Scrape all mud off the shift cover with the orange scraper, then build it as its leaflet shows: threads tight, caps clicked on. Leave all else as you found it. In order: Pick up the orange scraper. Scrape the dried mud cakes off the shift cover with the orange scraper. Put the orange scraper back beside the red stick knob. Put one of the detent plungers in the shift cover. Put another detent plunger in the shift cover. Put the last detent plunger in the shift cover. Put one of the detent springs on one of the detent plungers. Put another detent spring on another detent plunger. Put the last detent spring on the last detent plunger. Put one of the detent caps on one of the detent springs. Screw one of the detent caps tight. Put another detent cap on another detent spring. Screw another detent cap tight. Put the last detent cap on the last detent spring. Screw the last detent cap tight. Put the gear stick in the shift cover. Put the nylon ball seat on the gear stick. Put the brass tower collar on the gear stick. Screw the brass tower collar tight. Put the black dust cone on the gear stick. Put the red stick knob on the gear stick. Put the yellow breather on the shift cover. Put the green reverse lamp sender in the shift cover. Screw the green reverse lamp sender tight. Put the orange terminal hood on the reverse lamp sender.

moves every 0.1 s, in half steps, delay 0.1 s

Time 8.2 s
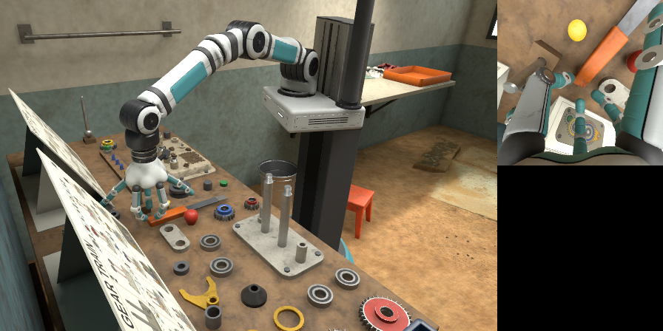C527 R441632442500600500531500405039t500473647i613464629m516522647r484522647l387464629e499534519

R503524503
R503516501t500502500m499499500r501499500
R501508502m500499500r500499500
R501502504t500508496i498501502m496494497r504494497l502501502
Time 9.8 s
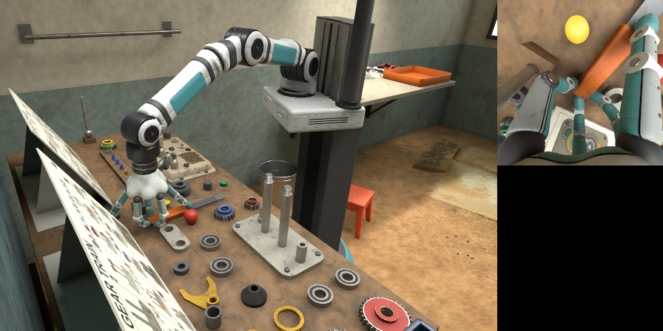C527 R441638442500600500531500405020t500483644i604466637m513520646r490510642l400467640e498538519

Rt500529478m480471477r516486486l502500501
Rl503501502
Ri496502503m480471476l504501502
Rm480470476r516487487
R501484504
R501460504r517487487l504501502
R501438504501504502500
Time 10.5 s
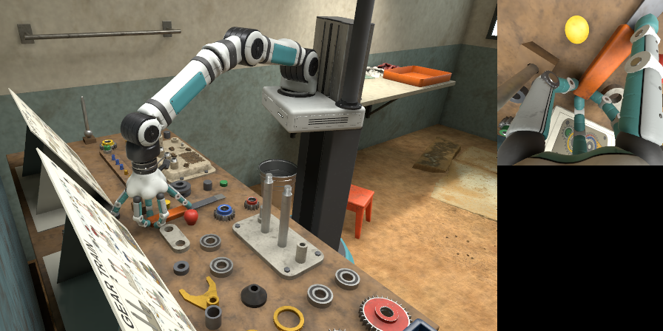C527 R441638442500600500531500405020t500483643i603467638m513520646r491510642l404469642e499538519

R501426504501508502500t500528479i497501502m478470474r517488487l504502502
R500418519503516503500
R496414544504530505500i497500502m476470472r516488488l503501501
R491416567505538507500
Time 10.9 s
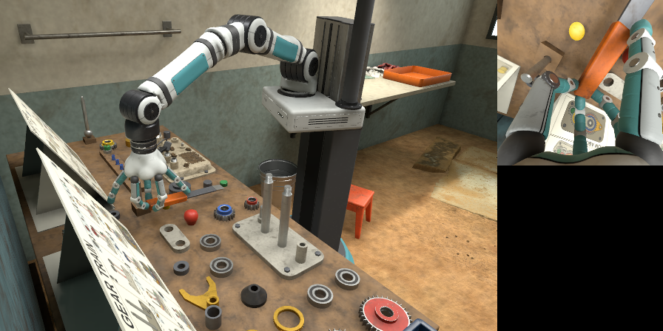C527 R441623444498600501524501403020t500484643i599468640m515520647r492511642l408470644e501528521

R489428584505540507500
R488442593505540507500i501500499m476469471r517489488
R487452598505540507500
R487460602505540509500
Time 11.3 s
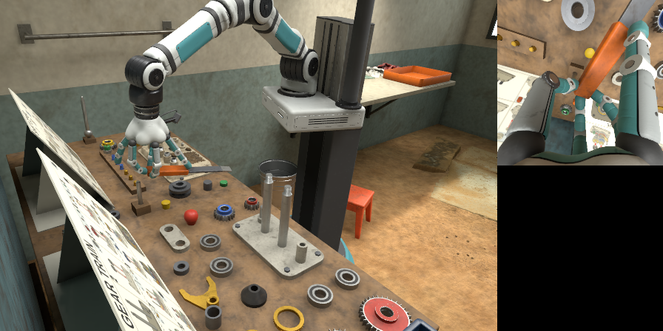C527 R438608461493600505494504400020t500484643i598468641m515520647r492511643l410471645e504510532

R486464605505540509500t500526480i498501501m475469471r517490489l501500500
R486468605503540509500
R486472606503540509500i496501502m474469470r518491489
R486474606501540510500i496501502m474469469
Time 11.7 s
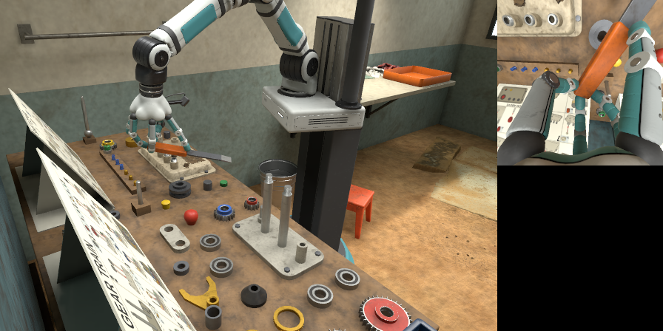C527 R435600484488599510463505407020t500484643i597468641m515520647r492511643l411471645e508497544

R486476606501540510500
R486478606501540510500i496501502m474468468
R484482607500540511500
R484484607500540513500i496501502m473468467r518492489
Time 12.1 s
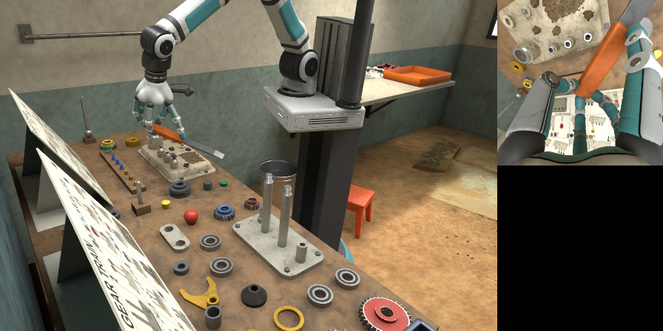C527 R431596507483597515436501423020t500484643i595469643m515520647r492511643l411471645e512488556

R487486608500540513500
R487486608498538513500
R485488609496538514500t500526481i496501502m473468466r519493490
R484492607497538516500
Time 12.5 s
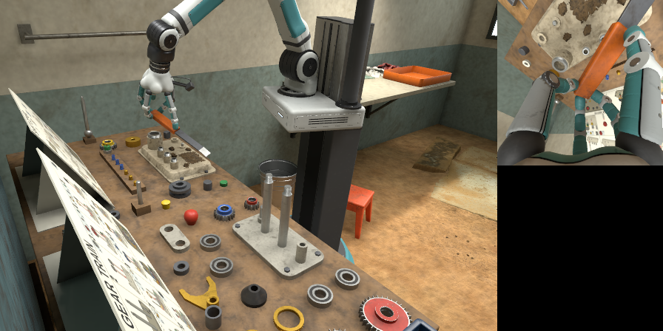C527 R428593528479596519418494443020t500484643i593470643m515520647r492511643l411471645e517483566

R486496606497538516500
R488498593498534513500m472467465r519493490
R491502573497526510500
R494504544498516507500
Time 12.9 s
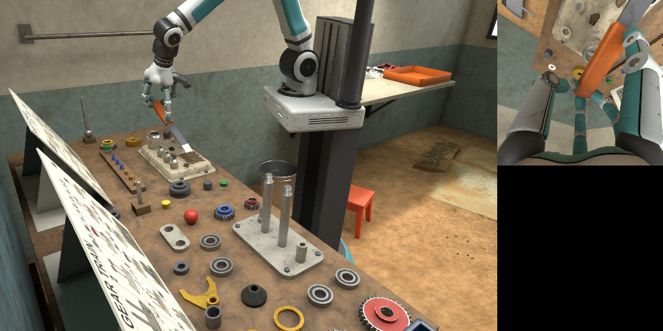C527 R424592554473593525406481471020t500484643i592470644m515520647r492512643l411471645e520480573

R498500520t501525481m471467463r519494490
hold
hold
hold
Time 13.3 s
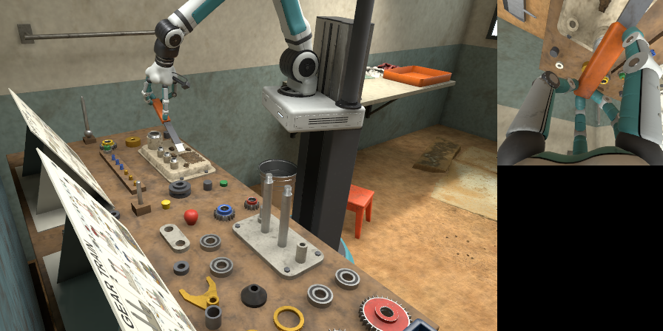C527 R423593560472592526405477478020t500484643i592470644m514520647r492512643l411471645e520480575

R503496501497500499500t501525482m471467462r519495491
R503506501497498499500
R503522503498496501500
R505532502498494501500
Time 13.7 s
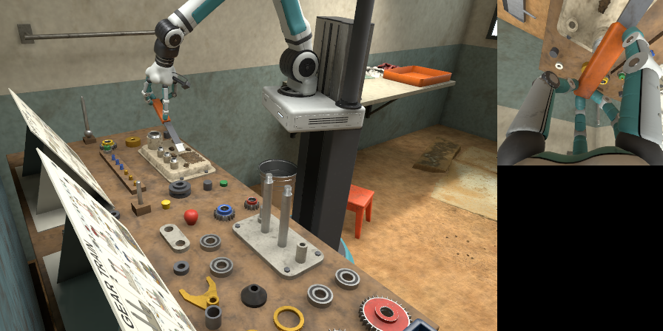C527 R423594559472593525405478478021t500484643i592470644m514520646r492512643l411471645e520480575

R504532501t501525482m471466461
R503530501
R503528501503498501500
R503520501503498503500
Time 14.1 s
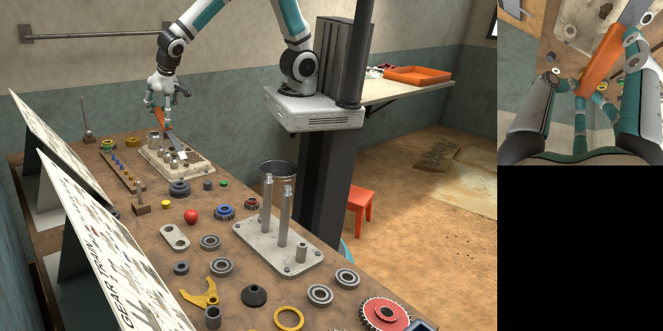C527 R423602559471593524406477475021t500484643i592470644m514520646r492512643l411471645e517481574

hold
Rt501524483i497501501m471466460
hold
hold
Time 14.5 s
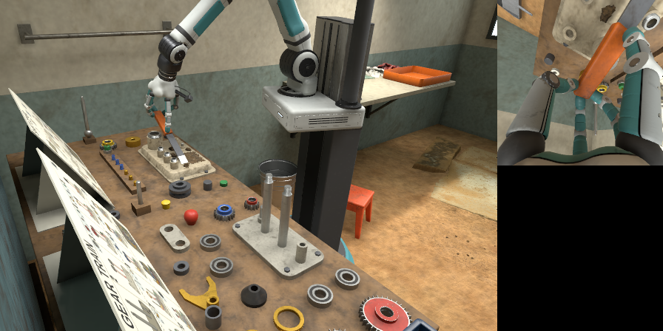C527 R424604559470592525406476474021t500484643i592470644m514520646r492512643l411471645e516482573

R506498494
R514498485
R517498483
R517496481501500502500
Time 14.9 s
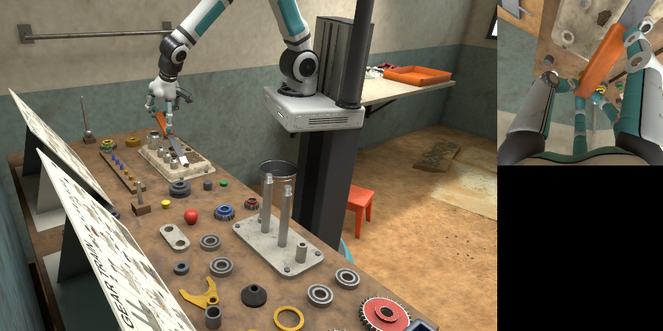C527 R425604557470592526406476474021t500484643i591471644m513521646r491513644l411471645e516482572

R521486474506500504500
R522468471514500510500
R527460467520500514500
R530456464520500516500
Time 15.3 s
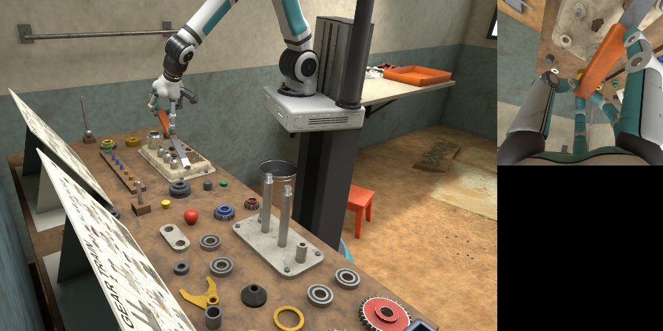C527 R429600551465588532408473472021t500484643i592471644m513521646r491512644l411471645e520481570

R530456460520500516500
R532460459522500514500
R532462459522502514500
R530468460517502513500
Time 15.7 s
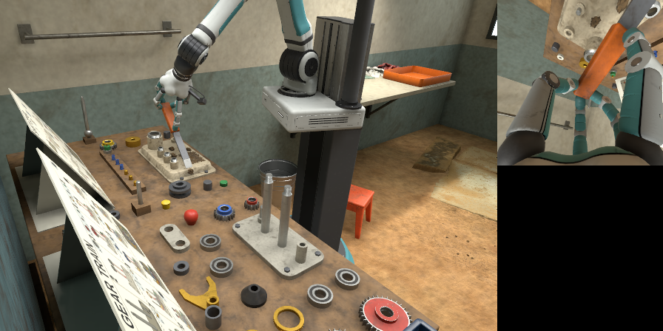C527 R435592544456578544411468468021t500484643i592471644m513520646r492512644l411471645e525480566

R525486468511500507500
R518504479
R512512487
R509516490
